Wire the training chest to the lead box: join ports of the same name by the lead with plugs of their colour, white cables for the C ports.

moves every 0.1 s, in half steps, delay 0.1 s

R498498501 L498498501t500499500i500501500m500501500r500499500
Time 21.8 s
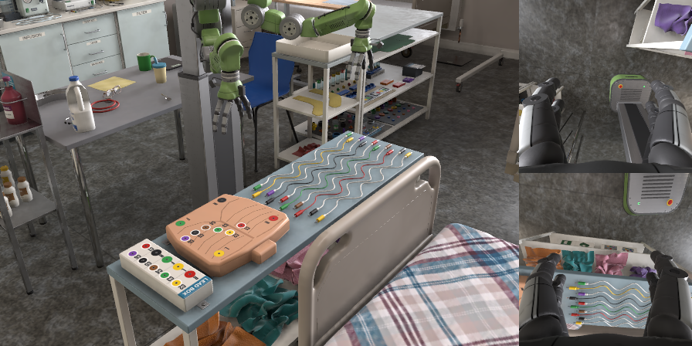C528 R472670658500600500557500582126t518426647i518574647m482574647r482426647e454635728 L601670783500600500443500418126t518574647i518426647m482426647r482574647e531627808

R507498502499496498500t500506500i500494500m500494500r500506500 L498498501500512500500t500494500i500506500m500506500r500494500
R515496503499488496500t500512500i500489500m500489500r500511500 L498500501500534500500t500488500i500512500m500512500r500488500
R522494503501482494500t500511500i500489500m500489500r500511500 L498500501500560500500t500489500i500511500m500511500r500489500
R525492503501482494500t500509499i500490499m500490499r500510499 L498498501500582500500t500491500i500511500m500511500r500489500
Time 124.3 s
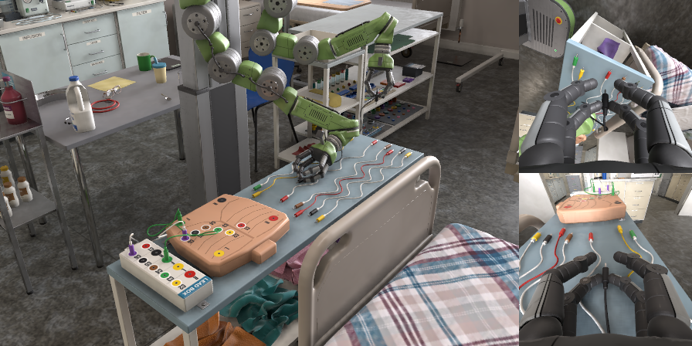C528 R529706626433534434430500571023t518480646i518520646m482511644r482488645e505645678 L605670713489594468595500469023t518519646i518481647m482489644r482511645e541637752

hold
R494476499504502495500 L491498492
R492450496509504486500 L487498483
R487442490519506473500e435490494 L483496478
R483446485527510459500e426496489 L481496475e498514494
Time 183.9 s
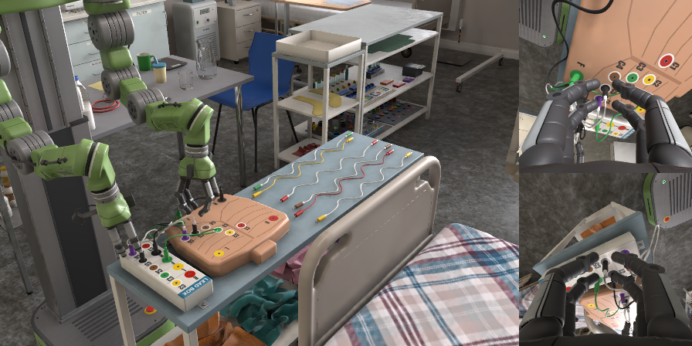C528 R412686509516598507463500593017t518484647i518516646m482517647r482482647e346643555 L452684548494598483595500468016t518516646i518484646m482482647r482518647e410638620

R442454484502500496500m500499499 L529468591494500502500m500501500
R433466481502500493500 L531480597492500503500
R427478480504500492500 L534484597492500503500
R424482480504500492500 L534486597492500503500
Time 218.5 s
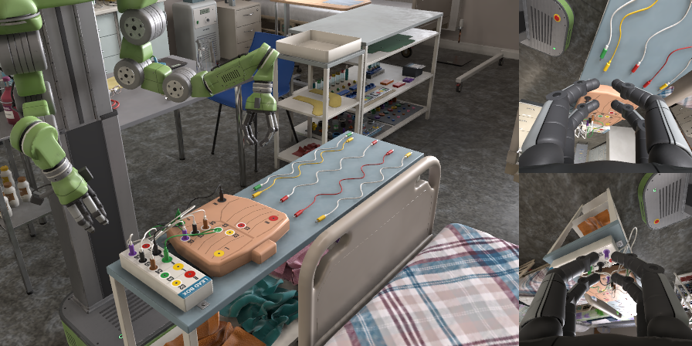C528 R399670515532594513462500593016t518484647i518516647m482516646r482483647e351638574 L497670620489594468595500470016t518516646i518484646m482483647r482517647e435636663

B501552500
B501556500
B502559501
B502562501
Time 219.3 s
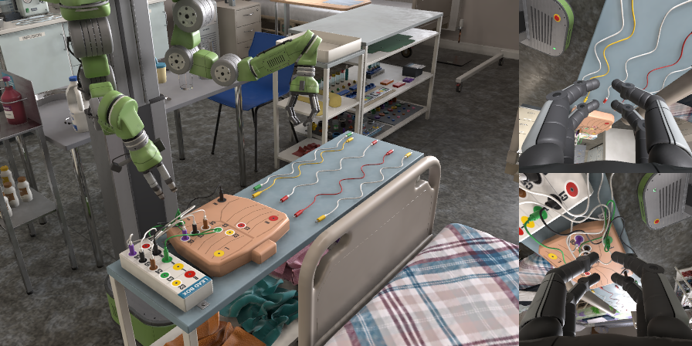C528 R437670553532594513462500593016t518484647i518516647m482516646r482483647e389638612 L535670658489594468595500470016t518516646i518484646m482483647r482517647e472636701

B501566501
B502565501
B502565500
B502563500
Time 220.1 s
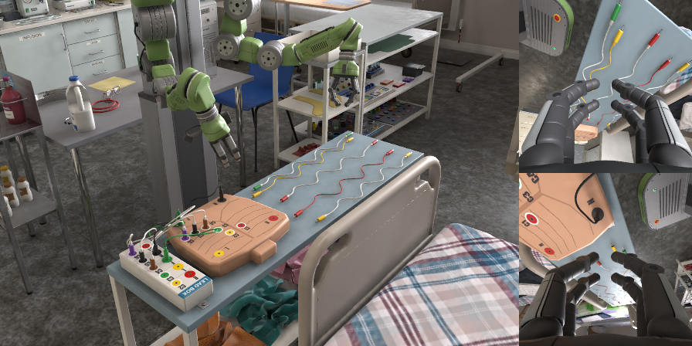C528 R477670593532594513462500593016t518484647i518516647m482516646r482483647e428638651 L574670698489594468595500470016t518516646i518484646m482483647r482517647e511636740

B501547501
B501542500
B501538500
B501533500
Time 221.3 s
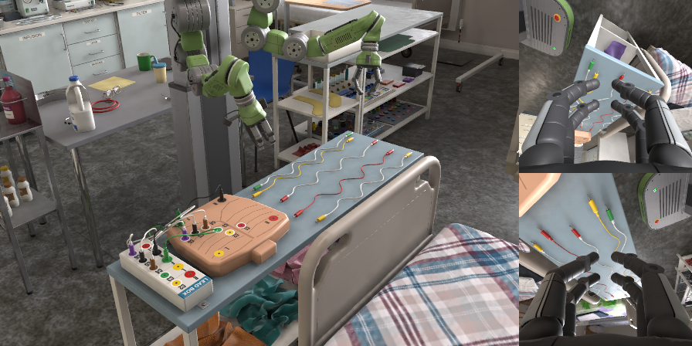C528 R497670614532594513462500592016t518484647i518516647m482516646r482483647e449638673 L595670719490594468595500470016t518516646i518484646m482483647r482517647e532636762

hold
hold
hold
hold
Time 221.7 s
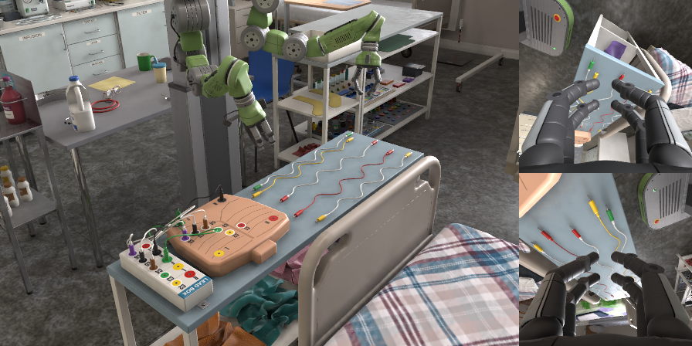C528 R498670614532594513462500592016t518484647i518516647m482516646r482483647e449638673 L595670720489594468595500470016t518516646i518484646m482483647r482517647e532636762

hold
L490510490517504489500t500503501i500497501m500498500r500502500
L481522479537510479500t500509501i500492501m500493500r500508500
L474530469549512472500t500510500i500490500m500490500r500510500e475518467
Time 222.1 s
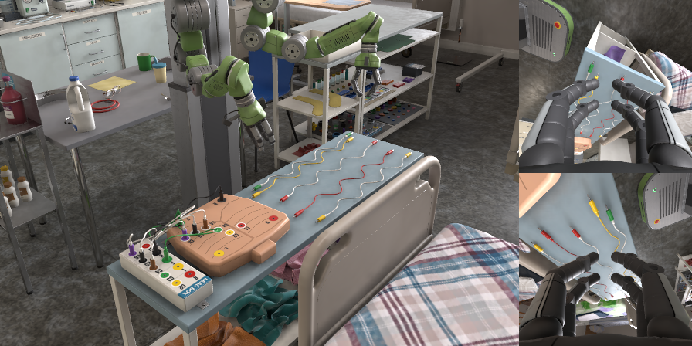C528 R498670614532594513462500592016t518484647i518516647m482516646r482483647e449638673 L594672718494597476595498468020t518518647i518482647m482482647r482518647e531637761

L469534463556514468500e469512463
L468538461559516465500e470510460
L468540461560514467500
L466540463559514465500t500501500
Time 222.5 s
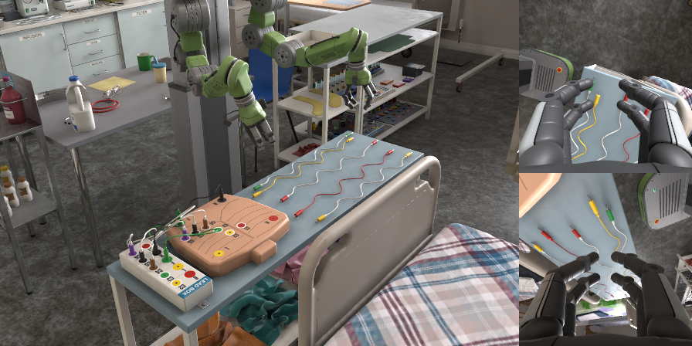C528 R497670614532594513462500592016t518484647i518516647m482516646r482483647e449638673 L588680711518597518589492455037t518526647i518474647m482473647r482527647e525640753

L468542461559516465500
L468546461559516465500
L465546461559514465500
L466544463556514468500
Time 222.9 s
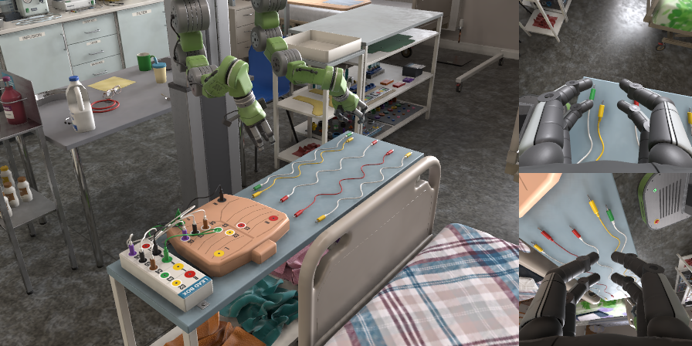C528 R497670614532594513462500592016t518484647i518516647m482516646r482483647e449638673 L581690702548567558580494441038t518527647i518473647m482473647r482527647e520646737

L469542466548514471500
L476534475539512478500
L482526483528508484500
L490514493514504492500
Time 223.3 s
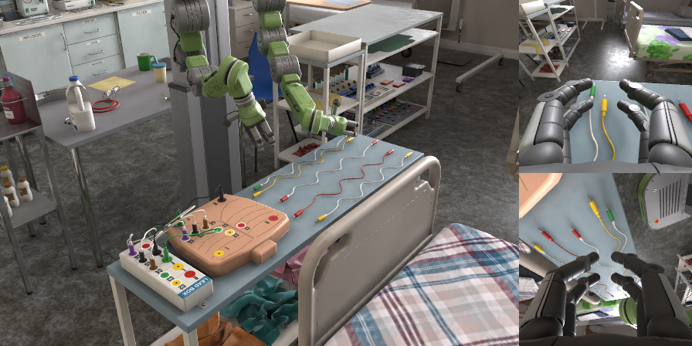C528 R497670614532594513462500592016t518484647i518516647m482516646r482483647e449638673 L576696696562538569575499433038t518527647i518473647m482473647r482527647e519646725

L496502501503502498500
L499500506
hold
hold
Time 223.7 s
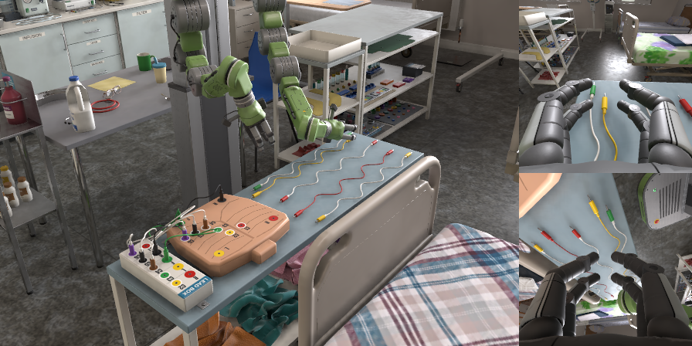C528 R497670614532594513462500592016t518484647i518516647m482516646r482483647e449638673 L575697696564534569574500432038t518527647i518473647m482473647r482527647e518646721

hold
L508510511t500495500i500506500m500506500r500494500
L515520519500502500500t500489500i500510500
L513524520t500495500i500505500m500506500r500494500
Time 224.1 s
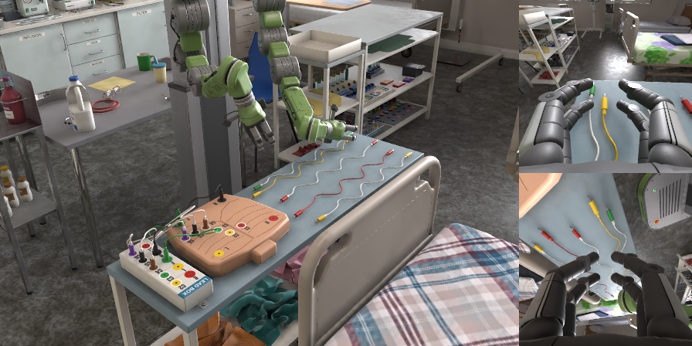C528 R497670614532594513462500592016t518484647i518516647m482516646r482483647e449638673 L577699697564534569574500432032t518524647i518476647m482475647r482525647e518647722

L508522514498502501500t500495500i500505500m500506500r500494500
L503520508t500496499i500506498m500506498r500494498
L501518504t500485494i500521491m500521491r500479491
L500512503t500497499i500505498m500505498r500495498
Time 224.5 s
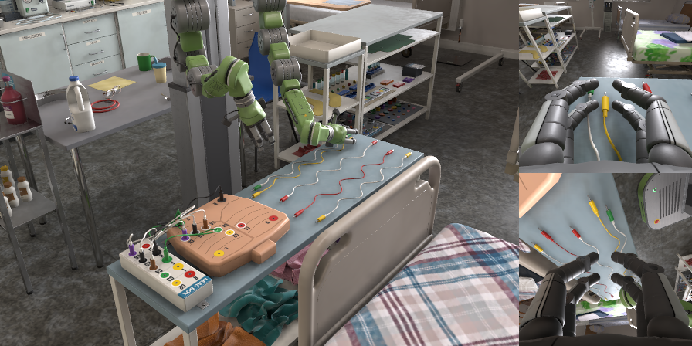C528 R497670614532594513462500592016t518484647i518516647m482516646r482483647e449638673 L578704699564534569573500432016t518516646i518484646m482483646r482517646e519649723

L500506503t500491497i500513495m500515495r500485495
Lt500507504i500490505m500494504r500506504
L500504503m500493504r500507504
Lm500492503r500508503
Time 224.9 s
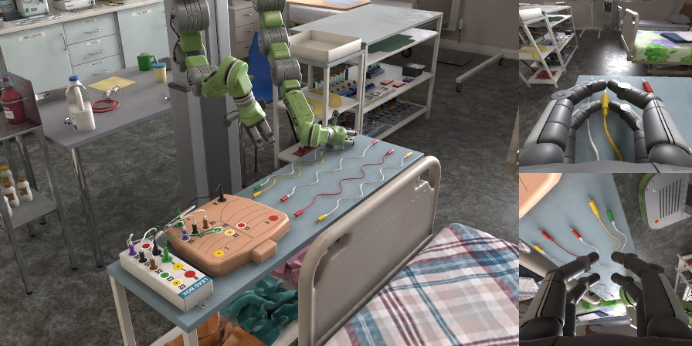C528 R497670614532594513462500592016t518484647i518516647m482516646r482483647e449638673 L578705699564534568573500431010t518514646i518488645m482486646r482514646e519649723

hold
Lt500504500i500495500m500502500r500497500
Lm500521490r500479490
hold
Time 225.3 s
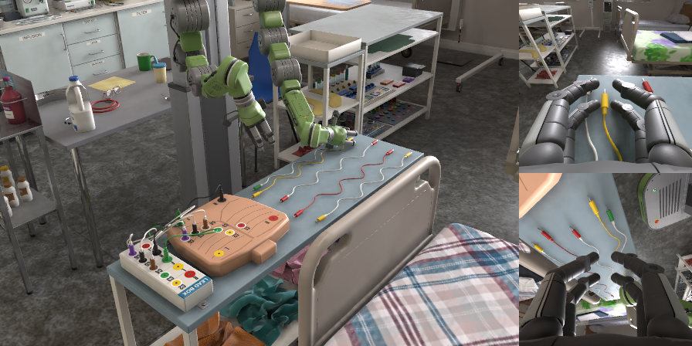C528 R497670614532594513462500592016t518484647i518516647m482516646r482483647e449638673 L578705699564534568573500431020t518518647i518482646m482485647r482515647e519649722

Lm499516493r499485493
Lm499515493r498486493
Lm499515493r498486493
Lm498515493r498486493
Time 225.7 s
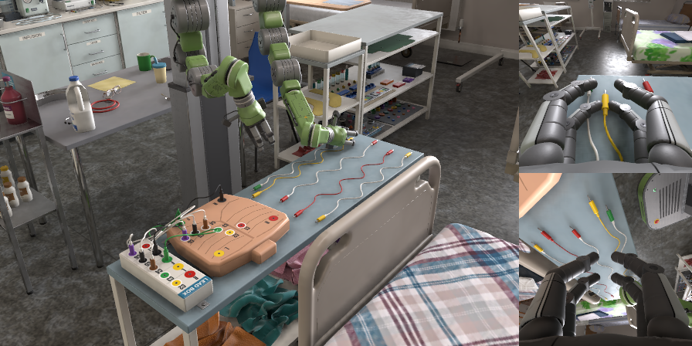C528 R497670614532594513462500592016t518484647i518516647m482516646r482483647e449638673 L578705699564534568573500431023t518520647i518480646m482489645r482511645e519649723

hold
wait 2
R506506508491496514500t500496500i500504500m500504501r500496500 L499474506494498505500
R513516513480494530500t500491500i500510500m500510501r500491500 L502448506486496508500
R519522518472492539500t500490500i500510500m500510500r500490499 L508442511472492516500
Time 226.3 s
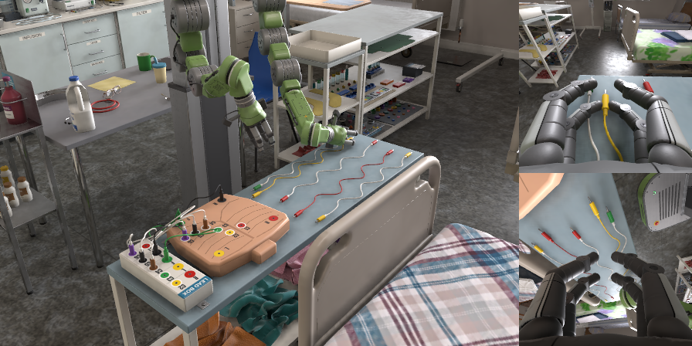C528 R498671614524597509460501592021t518481647i518518647m482518647r482482647e451638674 L578702699563538568573499432023t518520647i518480646m482489645r482512645e519649727

R521528521468490544500 L512448516458488524500
R523532523466488548500r500497500 L513450517449486529500
R524532522466488551500 L513452517446486531500
R525534523466490551500 L513452517446486531500
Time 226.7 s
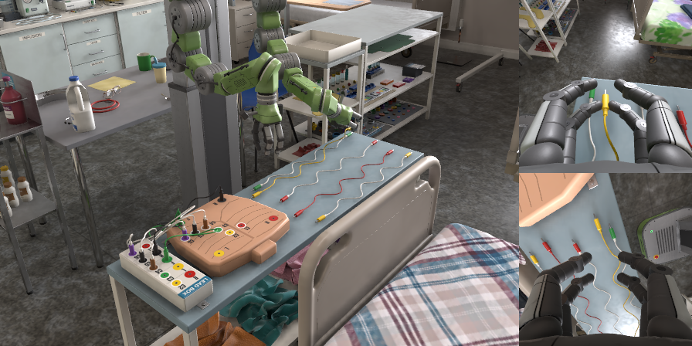C528 R502678618490599486451507587038t518473647i518527647m482526646r482473646e458638680 L580691702547569554580493440024t518520647i518480646m482489645r482512645e520645740

R525536523466490548500 L513452517446486531500
R524538522466488548500 L513454517445484534500
R524540525468488550500 L512454516445484534500
R524542525468488550500 L511456514444486532500e515478539
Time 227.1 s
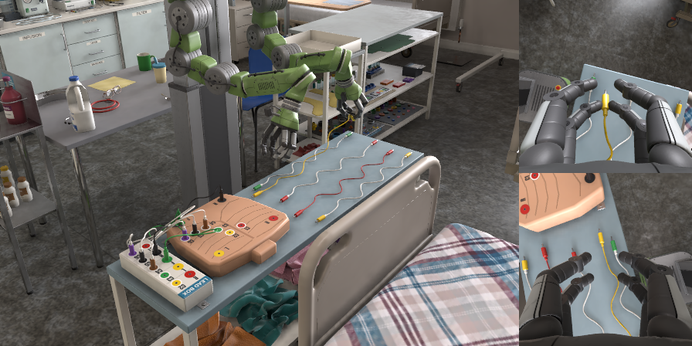C528 R506685621460584464443508582038t518473647i518527647m482527646r482473647e465640683 L582683704525593527587491451024t518520647i518480646m482489645r482512645e522641748

R524542525466488548500 L509460516444486532500e515488536
R521538521468490544500 L508464514450486530500
R519534518474490538500 L507466510455488527500
R514528515480492530500 L503472508461490522500
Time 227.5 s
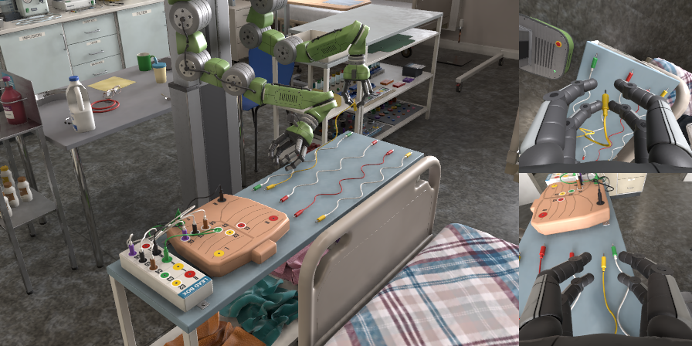C528 R511693626438553443434503575038t518473647i518527647m482527646r482473647e479642685 L584674706500599488593495464024t518520647i518480646m482489645r482512645e525637756

R508522511486494521500 L499480506472494516500
R502510506493496510500 L498490501486498508500
L497496500
hold
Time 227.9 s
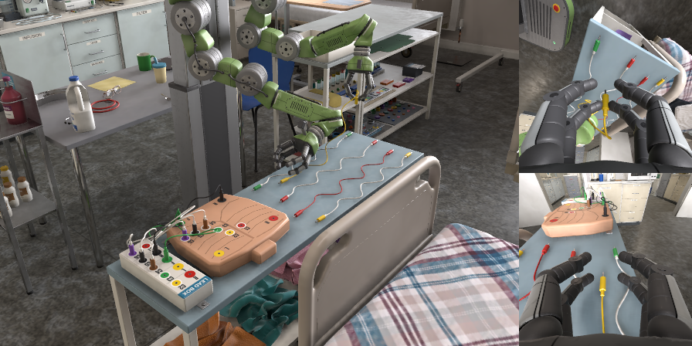C528 R514697628433534434430500572038t518473647i518527647m482527646r482473647e488642686 L585670706489594467595500469024t518520647i518480646m482489645r482512645e526635760

Re499510498 Le508518494
hold
hold
hold
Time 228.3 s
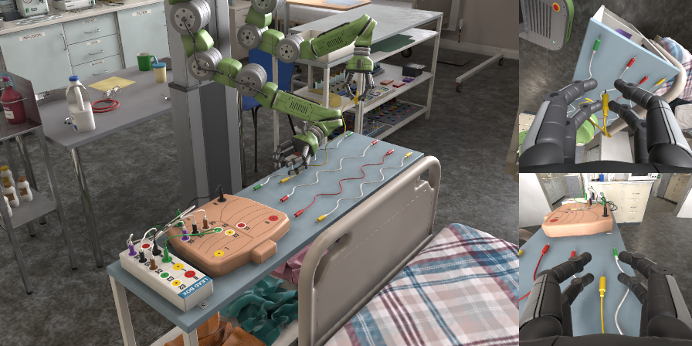C528 R513697628433534434430500571038t518473647i518527647m482527646r482473647e488643686 L585670706489594467595500469024t518520647i518480646m482489645r482512645e527637760

hold
hold
L496500501
R496500498 L494500499
hold
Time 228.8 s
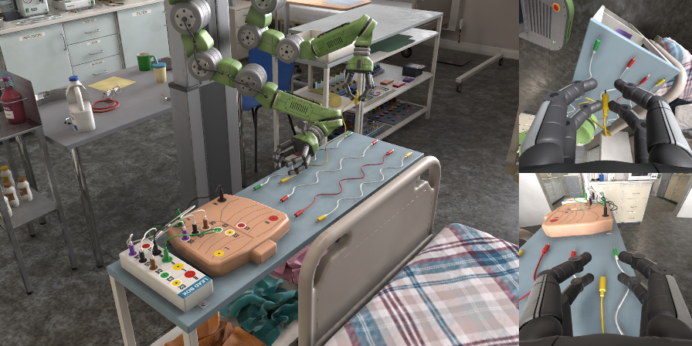C528 R513697627433535434430500571038t518473647i518527647m482527646r482473647e487643686 L585670706489594467595500469024t518520647i518480646m482489645r482512645e526637760

R496498501
hold
hold
R500510497498502501500t500506500i500494500m500495500r500505500
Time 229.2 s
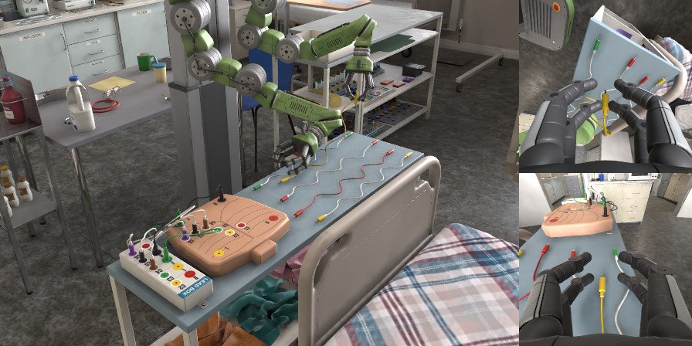C528 R513697628433535434430500571038t518473647i518527647m482527646r482473647e487643686 L585670706489594467595500469024t518520647i518480646m482489645r482512645e526637760

R505522494498506501500t500511500i500490500m500490500
R506526495t500505500i500495500m500495500r500505500
R503524498500502497500t500505500i500494500m500495500r500505500
R500520500m500497500r500505500
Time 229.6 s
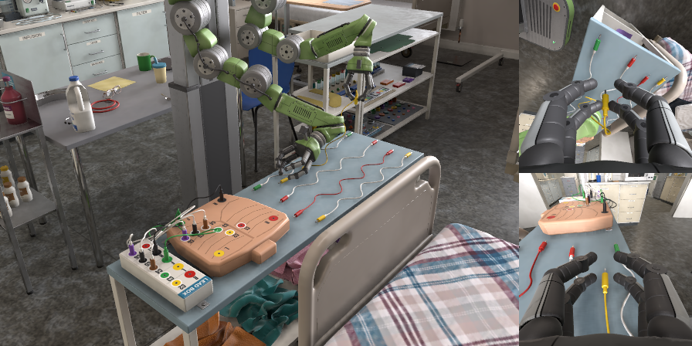C528 R514703626431534436432500574022t518481647i518519647m482520646r482479647e492644684 L585670706489594468595500469024t518520647i518480646m482489645r482512645e526637760

R497518500t500505498i500494498m500494498r500506498
R497512500t500513495i500482493m500482493r500517493
R497506500500500500500t500500501i500501500m500500501r500501500
R498502501t500496502i500505502
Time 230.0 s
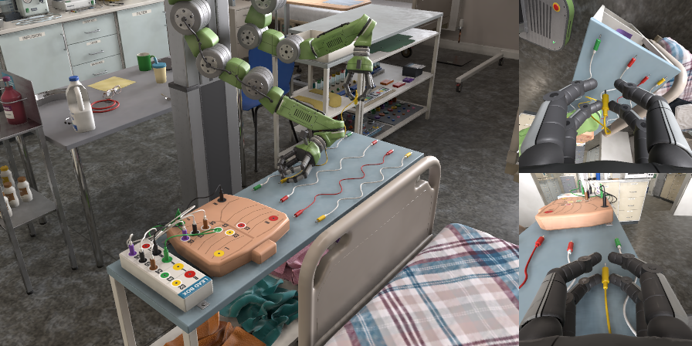C528 R514706626431534436432500574002t518490644i518508643m482512644r482487644e494645683 L585670706490594467595500469024t518520647i518480646m482489645r482512645e526637760

Rm500506503r500495503
Rm500505502
Rm500506502
Rt500497500i500502500m500502501r500501500
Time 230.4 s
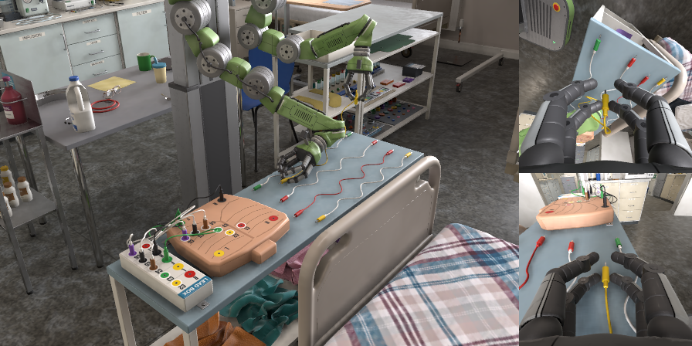C528 R515705626431534436432501574016t518484647i518516646m482515646r482484647e494645683 L585670706489594467595500469024t518520647i518480646m482489645r482512645e526637760

Ri500503500m500480490r500521490
Ri500503500
Rm499483492r500515493
Rm498484493
Rm498484493
Rm498484493
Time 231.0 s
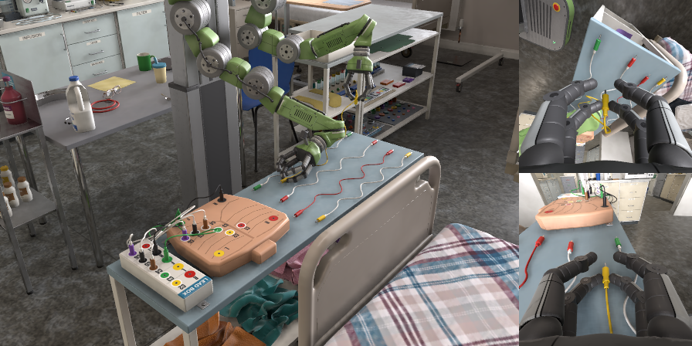C528 R515706626431534436432500574022t518481647i518519646m482512645r482489644e494645683 L585670706489594467595500469024t518520647i518480646m482489645r482512645e526637760

Rm498485493
Rm497485493
Rm497485493r501514493
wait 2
R494474499505502494500 L496498498
R494448499509504486500 L492498496
R489444498517506472500 L489496496
R485448497525508461500 L489496498e502508499
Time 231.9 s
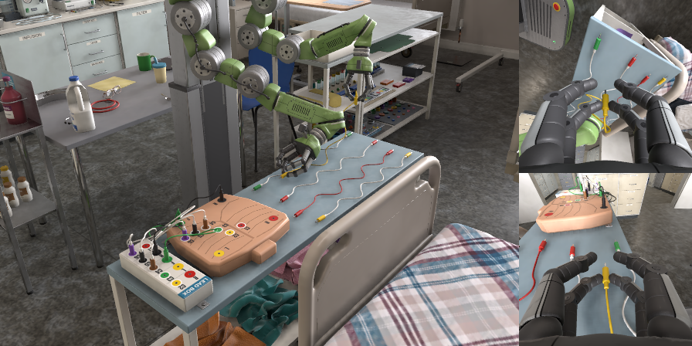C528 R514698626434547441434503575022t518481647i518519646m482512645r482489644e485643684 L584670705489594468595500469024t518520647i518480646m482489645r482512645e526637760

R482448496531512451500e431494495 L489498498e503510498
R484448495533512447500 L492498496500500500500e503508498
R486452495534512446500 L492500496
R486452495536512448500 L493498498
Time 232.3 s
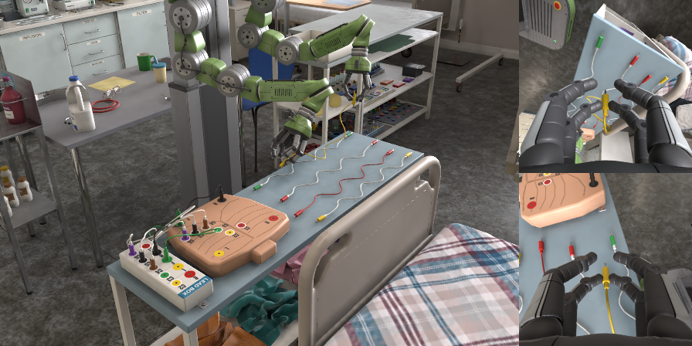C528 R512689626452577458442507581022t518481647i518519646m482512645r482489644e473642684 L583670705489594467595500469024t518520647i518480646m482489645r482512645e526639759

R485452497536512448500 L493498498
R484454499534512446500 L493498498
R484456499534512446500e457492487
R486458498536512448500e462494486 L494498499
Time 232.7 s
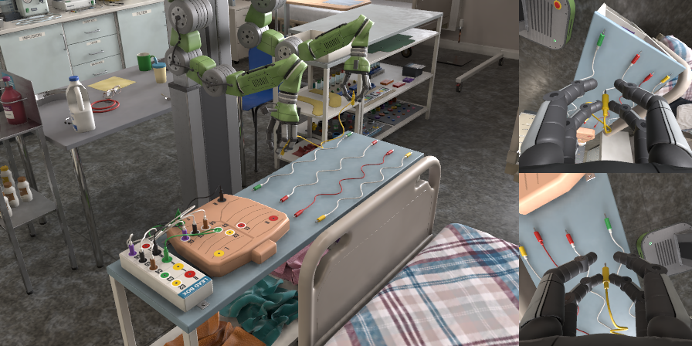C528 R510680626487598485452507587022t518481647i518519646m482512645r482489644e461641681 L581670704489594467595500469024t518520647i518480646m482489645r482512645e525639759

R490462500532512450500e466500488 L494498499
R491468502529510455500e468502491 L494500499
R492474503523508465500e477502493
R494480502518506474500 L496498501
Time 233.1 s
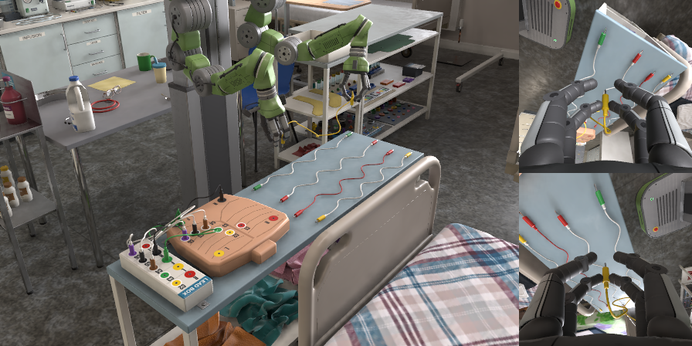C528 R509672627523597507461502592022t518481647i518519646m482512645r482489644e453641680 L581670704489594468595500469024t518520647i518480646m482489645r482512645e525639760

R497488502509502486500 L496498501
R498496501504500495500
hold
hold
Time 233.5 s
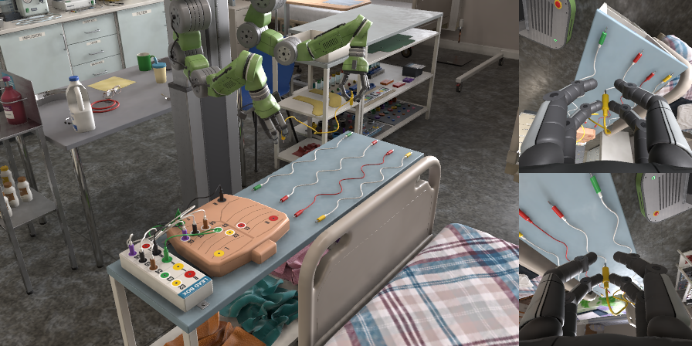C528 R509670627532594513463500593022t518481647i518519646m482512645r482489644e451641679 L580670704489594468595500469024t518520647i518480646m482489645r482512645e524639760

hold
hold
R500500503
R501502504 L501498502
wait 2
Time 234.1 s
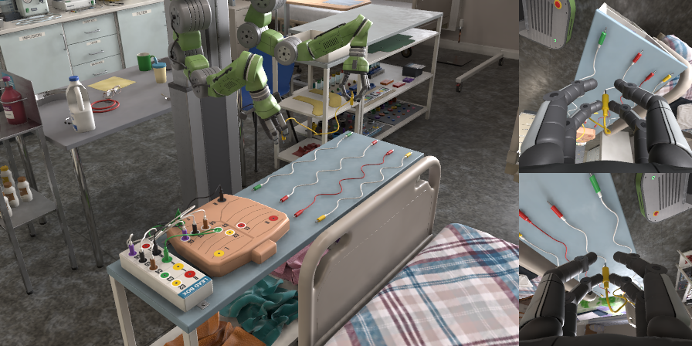C528 R509670627532594513463500593022t518481647i518519646m482512645r482489644e451642679 L581670704489594468595500469024t518520647i518480646m482489645r482512645e525639759

hold
B500499500
B501495500
B501489500
B502482500
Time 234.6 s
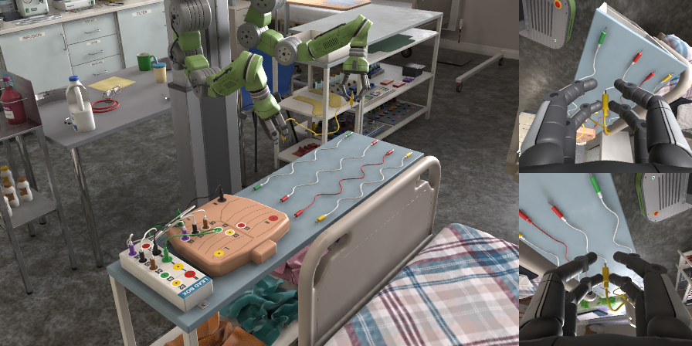C528 R509670627532594513463500593022t518481647i518519646m482512645r482489644e450642678 L580670703489594467595500469024t518520647i518480646m482489645r482512645e524639759

B502477500
B503471500
B503466500
B504462500
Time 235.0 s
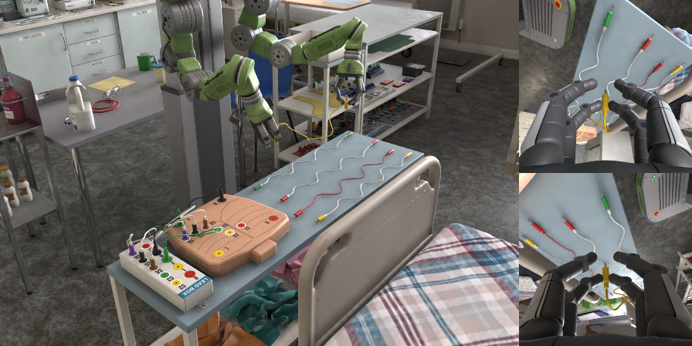C528 R500670616532594513463500593022t518481647i518519646m482512645r482489644e442642667 L572670692489594467595500469024t518520647i518480646m482489645r482512645e516639748

B505457500
B505453500
B505449500
B506445499
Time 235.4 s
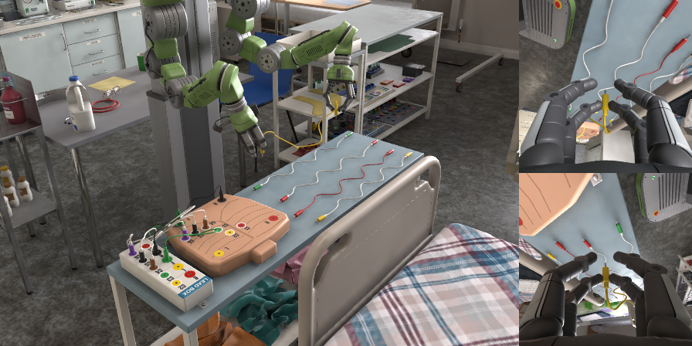C528 R488670600532594513463500593022t518481647i518519646m482512645r482489644e429642651 L560670676489594467595500469024t518520647i518480646m482489645r482512645e503639731

B506442499
B506439500
B507437500
B507435500
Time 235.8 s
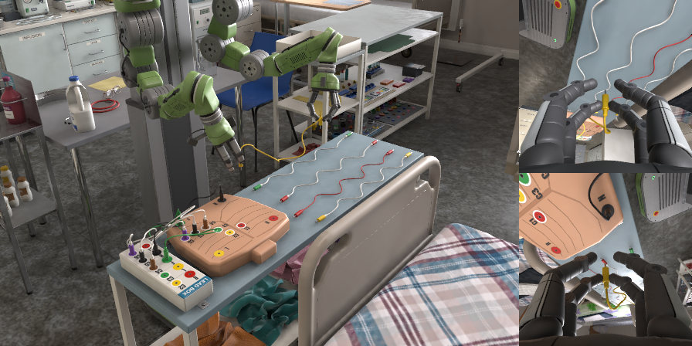C528 R471670578532594513463500593022t518481647i518519646m482512645r482489644e413642629 L543670654489594467595500469024t518520647i518480646m482489645r482512645e487639710

B507435500
B507434500
B507433500
B506434500
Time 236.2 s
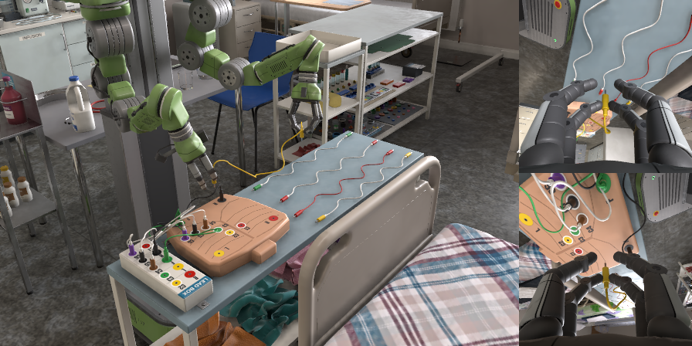C528 R456670557532594513463500593022t518481647i518519646m482512645r482489644e400642612 L528670633489594468595500469024t518520647i518480646m482489645r482512645e474639692

B506435499
B507437499
B507439500
B506441500
